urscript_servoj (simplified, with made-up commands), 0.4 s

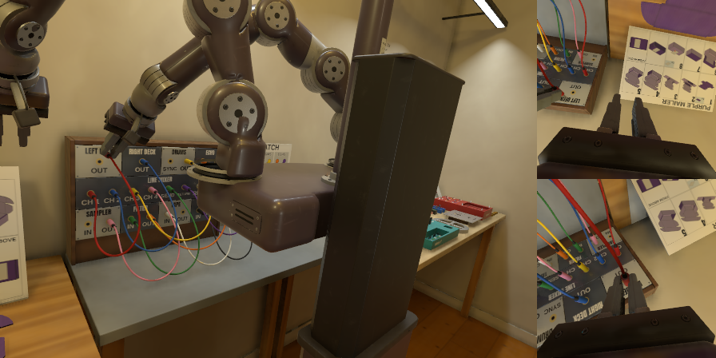R joints -63 42 5 87 109 -28 -50, 412 288 328, 64 26 -72, 0 94 34, 12. L joints 68 14 5 128 -110 -39 51, 315 472 365, 64 1 -77, 1 100 1, 22. Torso joints 830. Base. Camera -375 485 456, 72 -66 -21, -65 -75 12
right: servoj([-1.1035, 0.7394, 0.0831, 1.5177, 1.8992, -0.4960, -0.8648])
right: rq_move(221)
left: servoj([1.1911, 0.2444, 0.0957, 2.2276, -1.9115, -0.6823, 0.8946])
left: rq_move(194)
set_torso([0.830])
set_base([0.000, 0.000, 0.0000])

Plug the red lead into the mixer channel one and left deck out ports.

right: servoj([-1.0793, 0.7948, 0.1152, 1.4729, 1.8105, -0.4666, -0.7851])
right: rq_move(254)
set_base([0.000, 0.000, -0.0001])
